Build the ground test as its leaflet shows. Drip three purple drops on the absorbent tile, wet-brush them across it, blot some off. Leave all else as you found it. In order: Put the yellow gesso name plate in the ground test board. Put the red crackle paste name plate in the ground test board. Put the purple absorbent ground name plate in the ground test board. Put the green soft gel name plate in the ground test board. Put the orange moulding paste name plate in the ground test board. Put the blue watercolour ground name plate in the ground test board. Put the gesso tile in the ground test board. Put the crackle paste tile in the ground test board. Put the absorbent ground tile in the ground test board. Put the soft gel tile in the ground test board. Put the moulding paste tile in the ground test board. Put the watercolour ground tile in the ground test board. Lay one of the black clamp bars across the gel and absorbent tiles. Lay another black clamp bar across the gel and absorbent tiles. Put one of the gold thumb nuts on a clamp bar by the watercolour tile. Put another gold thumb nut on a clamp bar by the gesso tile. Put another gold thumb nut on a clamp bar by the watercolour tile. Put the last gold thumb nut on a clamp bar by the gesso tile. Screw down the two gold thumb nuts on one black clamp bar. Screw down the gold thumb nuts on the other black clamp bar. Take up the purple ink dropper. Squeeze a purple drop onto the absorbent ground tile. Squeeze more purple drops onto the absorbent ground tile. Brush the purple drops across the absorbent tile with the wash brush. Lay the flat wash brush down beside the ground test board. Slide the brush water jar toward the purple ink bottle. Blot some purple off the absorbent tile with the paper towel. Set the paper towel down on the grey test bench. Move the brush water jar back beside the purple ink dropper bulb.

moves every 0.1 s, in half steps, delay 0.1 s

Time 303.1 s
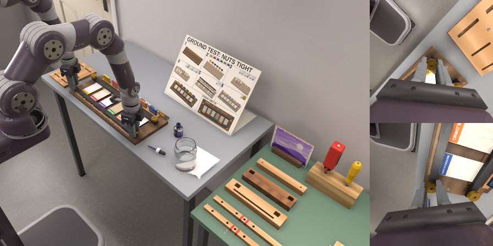C543 R457745497501600500531500595025e438622478 L376744576500600500513500599025e360623552

hold
hold
R498498498500528500500 L498498498500530500500
R498498498500560500500 L498498498500560500500
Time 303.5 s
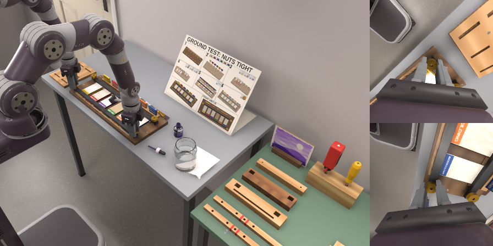C543 R457745497501600500532500595025e438622478 L376744576500600500513500599025e360623552

R498498498500576500500 L498498498500574500500
R498498498500572500500 L498498498500572500500
R498498498500546500500 L498498498500548500500
hold
